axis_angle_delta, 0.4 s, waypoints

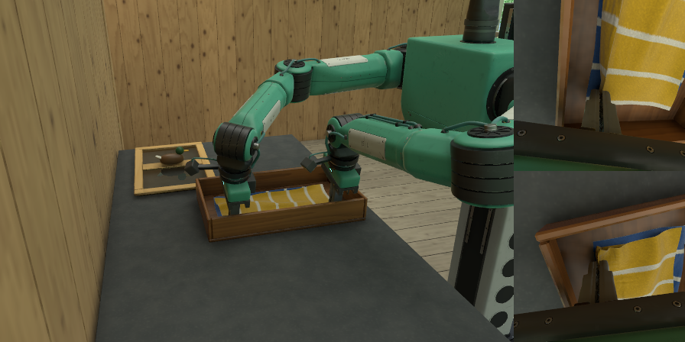R 691 56 32, 0 -26 -97, -2 -97 26, 2. L 440 58 32, -1 -26 -97, -1 -97 26, 2. Base. Camera 861 939 522, -23 -89 -39, -97 26 -2

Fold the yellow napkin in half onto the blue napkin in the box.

right position: 0.0 0.0 3.0; rotation: 0.99 0.13 0.11 0.1; gripper: 0.0
left position: -0.1 -0.5 3.5; rotation: 0.98 -0.18 -0.11 0.7; gripper: 0.0
base: 0.0 0.1 0.0
